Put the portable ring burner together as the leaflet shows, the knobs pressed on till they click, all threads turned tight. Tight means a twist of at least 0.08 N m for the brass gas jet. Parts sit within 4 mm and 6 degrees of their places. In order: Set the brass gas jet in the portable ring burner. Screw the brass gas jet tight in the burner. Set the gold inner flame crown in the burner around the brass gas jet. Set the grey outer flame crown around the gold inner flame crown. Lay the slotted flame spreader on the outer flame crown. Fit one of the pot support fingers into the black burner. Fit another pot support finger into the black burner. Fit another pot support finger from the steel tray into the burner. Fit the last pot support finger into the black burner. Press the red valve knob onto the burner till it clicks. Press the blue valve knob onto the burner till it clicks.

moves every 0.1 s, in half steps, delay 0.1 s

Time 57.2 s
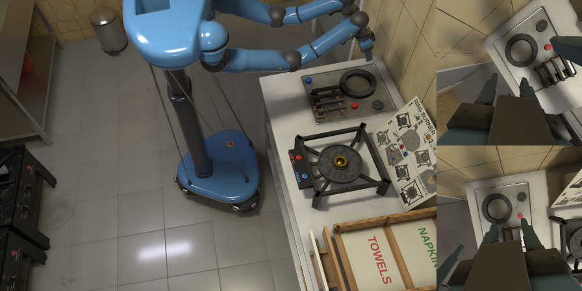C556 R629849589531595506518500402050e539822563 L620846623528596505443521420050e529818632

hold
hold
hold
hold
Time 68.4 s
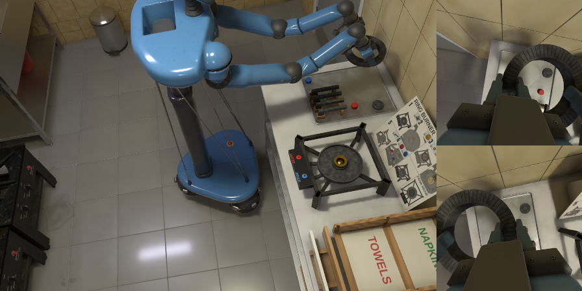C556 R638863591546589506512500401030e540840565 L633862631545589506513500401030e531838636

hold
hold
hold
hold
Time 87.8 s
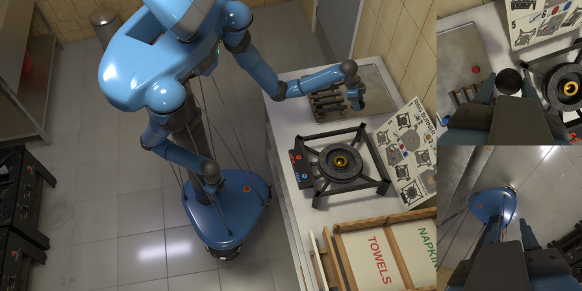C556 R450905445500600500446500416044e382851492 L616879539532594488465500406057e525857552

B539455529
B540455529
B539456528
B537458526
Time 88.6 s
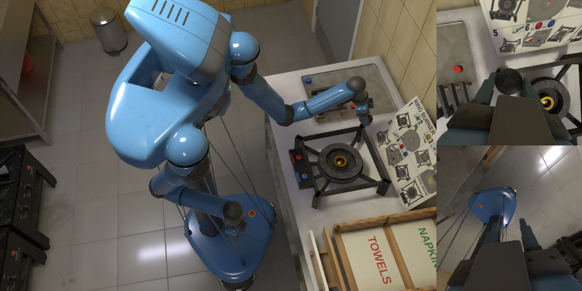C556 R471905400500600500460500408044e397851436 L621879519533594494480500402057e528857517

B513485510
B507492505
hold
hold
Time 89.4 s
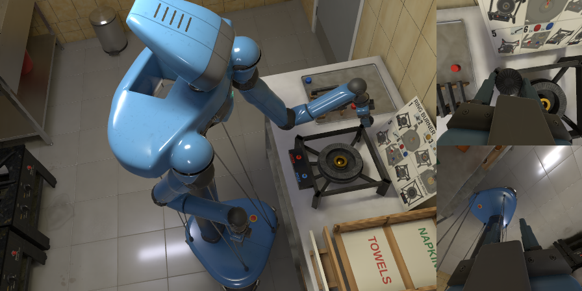C556 R474905395500600500463500407044e401851425 L621879518534594494483500402057e530857511

hold
hold
hold
hold
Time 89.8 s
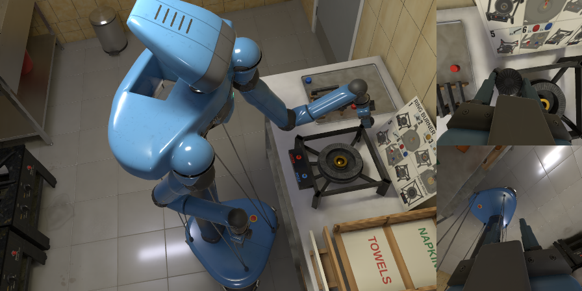C556 R474905394500600500463500407044e401851425 L622879517534594494482500402057e530857511

L482506481500502500500
L463516459500504500500
L444526438500506500500
L429532423500508500500
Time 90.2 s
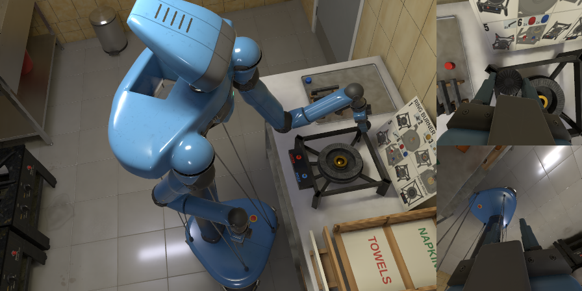C556 R475905394500600500463500407044e401851425 L615882509533594493480500402057e522860508

L421536416500510500500
L422538418500512500500
L427540423500512500500
L434538430498508500500
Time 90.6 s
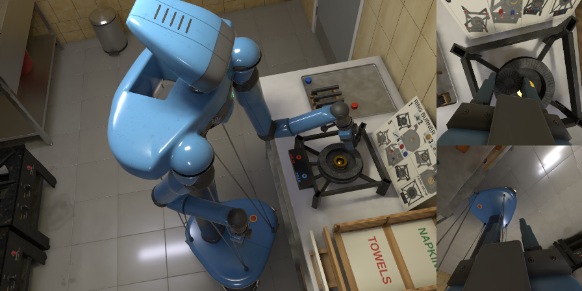C556 R474905394500600500463500407044e401851425 L598891491533594491472501404057e504865504

L450534447498506500500
L468530466
L485524485
L495516497
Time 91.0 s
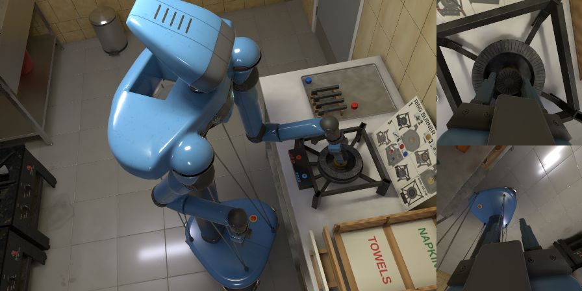C556 R474905394500600500463500407044e401851425 L590898483533594490469500405057e496866504

L500510500
L500506500
hold
hold
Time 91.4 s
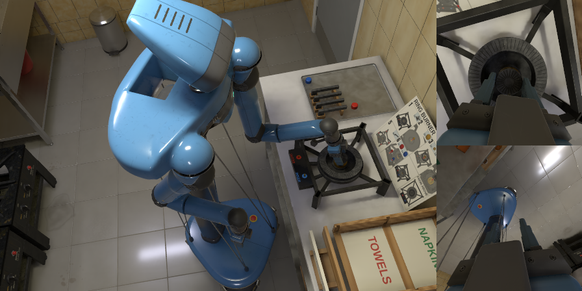C556 R474905394500600500463500407044e401851425 L590900483532594490469500405057e495866504

hold
hold
hold
L500496500
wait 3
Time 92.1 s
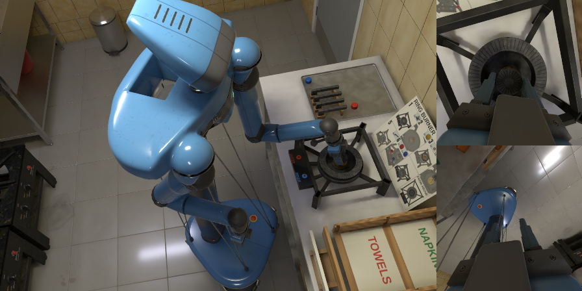C556 R474905394500600500463500407044e401851425 L590900483532594490469500405057e495866504

L500500498
L500502498
L502504498
L500504498
L500504498
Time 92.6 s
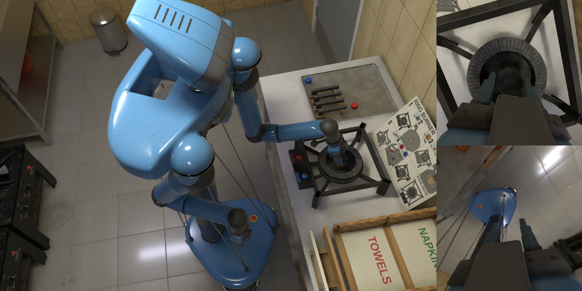C556 R474905394500600500463500407044e401851425 L590901483532594490469500405057e495866504

L500506500
L500506500
L500506500
L498506500
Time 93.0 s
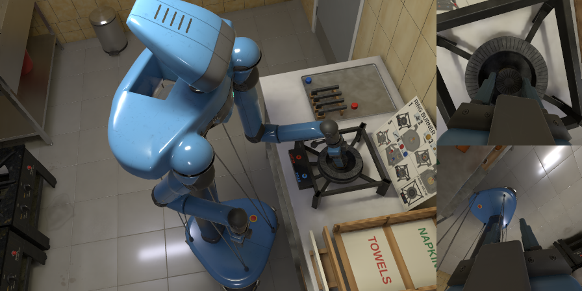C556 R474905394500600500463500407044e401851425 L590903482532594490469500405057e495866504

L498506500
L500504500
hold
hold
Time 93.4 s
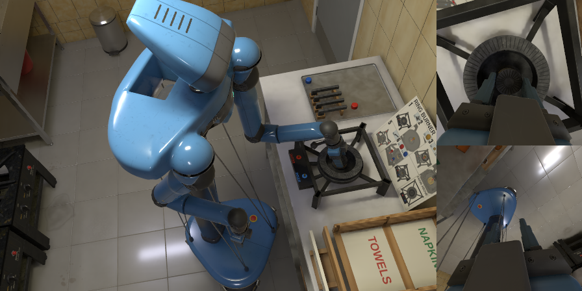C556 R474905394500600500463500407044e401851425 L590904483532594490469500405057e495866504

L500500500500500500515
hold
L498498500
hold
L500498500500500500460
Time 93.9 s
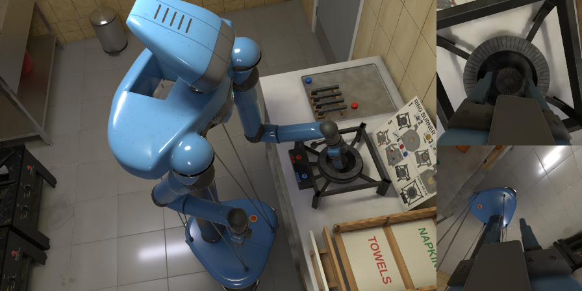C556 R474905394500600500463500407044e401851425 L590904483532594490469500405072e495866504

L500482500500500500460
L499462506500500500460
L497456537500498502500
L496460570499494506500
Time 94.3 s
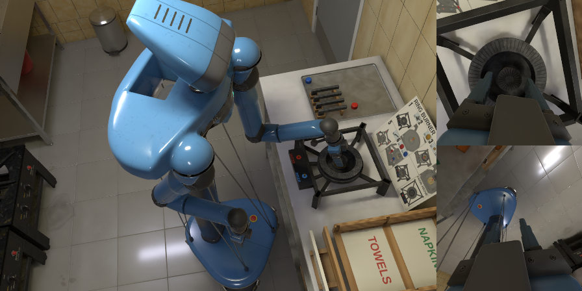C556 R474905394500600500463500407044e401851425 L590897486532594490470500405059e496866504

L497472597500490508472
L497484613500490510500
L494494622500488510500
L494500622500486510500
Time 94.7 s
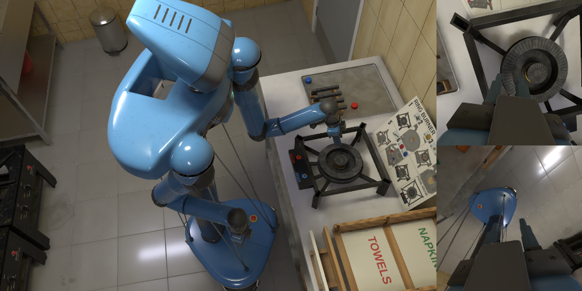C556 R474905394500600500463500407044e401851425 L589893506527596491476497403031e499866506

L496502621502486512500
L494504620503486514500
L494506620503486514500
L494508622502484512500
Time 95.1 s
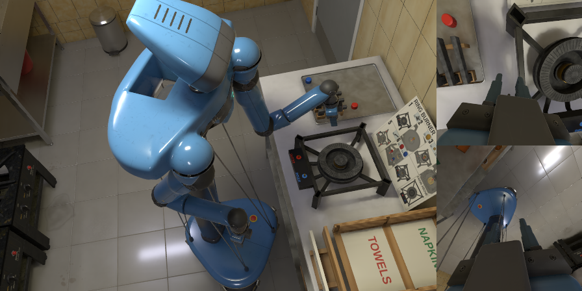C556 R474905394500600500463500407044e401851425 L588894536518598494488496401031e507864513

L494510622502484512500
L494510622502484512500
L494512622502486512500
L494514622502486512500
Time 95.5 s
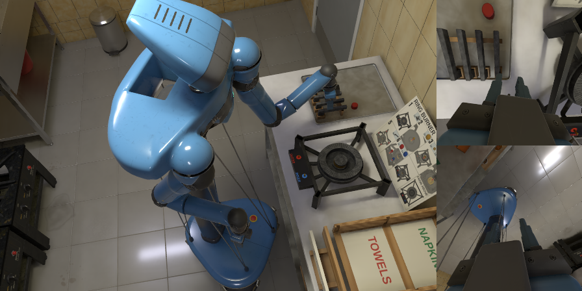C556 R474905394500600500463500407044e401851425 L587896563510599496500496400031e516860523

L496518619504486511500
L496520617504488509500
L496526611504488509500
L496530599506490507500
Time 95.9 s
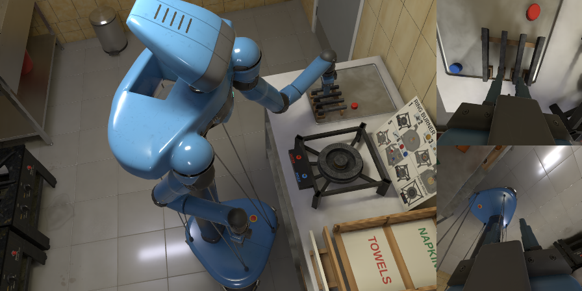C556 R474905394500600500463500407044e401851425 L586901588502600498510498401031e525853537

L498534570505494503500
L498534541502496502500
L502526518
L503516504
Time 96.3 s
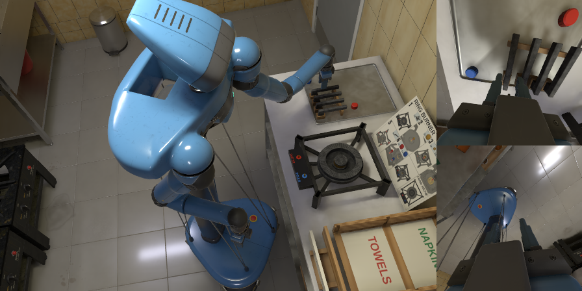C556 R474905394500600500463500407044e401851425 L586908599500600500513500401031e528848543

L500510498
L500506500
hold
L500500500
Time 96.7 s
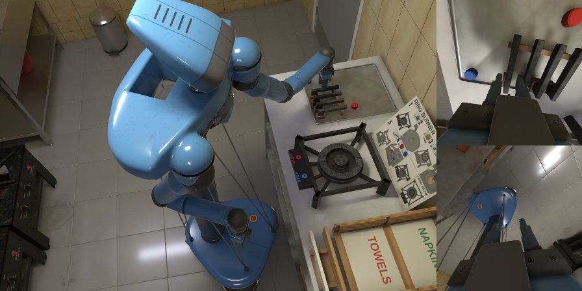C556 R474905394500600500463500407044e401851425 L586909599501600500513500401031e528848543

hold
hold
hold
L502508500500502502500
L504518499
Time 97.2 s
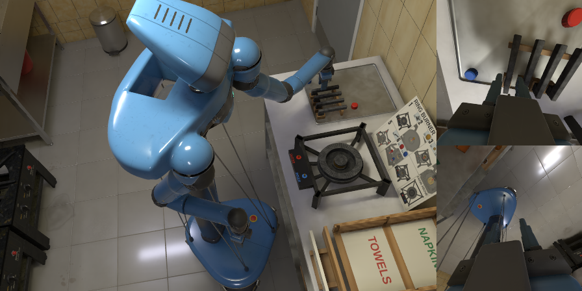C556 R474905394500600500463500407044e401851425 L586910599500600500513500401031e528848543

L504524499
L502526500
L500524500
L500522500
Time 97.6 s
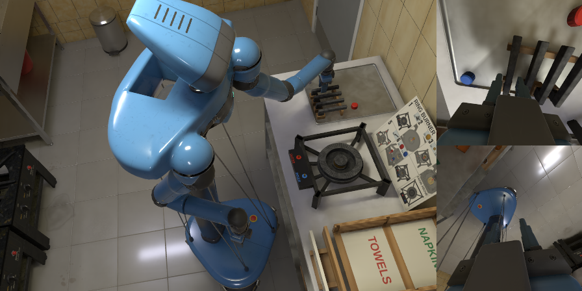C556 R474905394500600500463500407044e401851425 L586916599500600500512500401031e529848544

L500516500
L500512500
hold
hold
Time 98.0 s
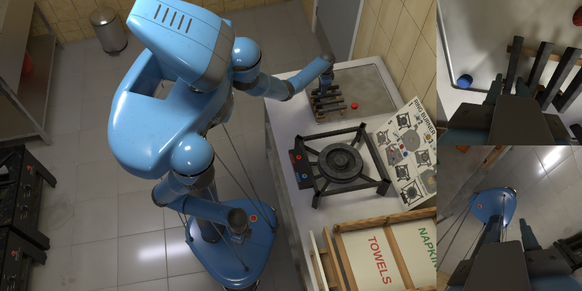C556 R474905394500600500463500407044e401851425 L586919599500600500512500401031e529847544

L500500500500500500469
hold
hold
hold
hold
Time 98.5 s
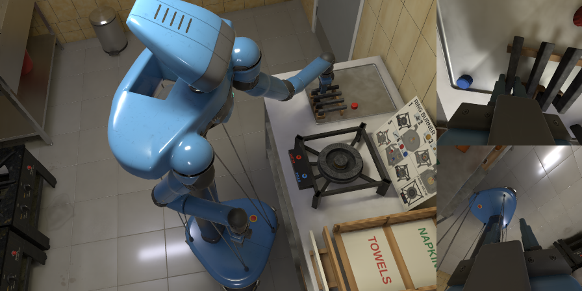C556 R474905394500600500463500407044e401851425 L586919599500600500512500401014e529847544

hold
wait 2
L500484498
L500470498
L500464500
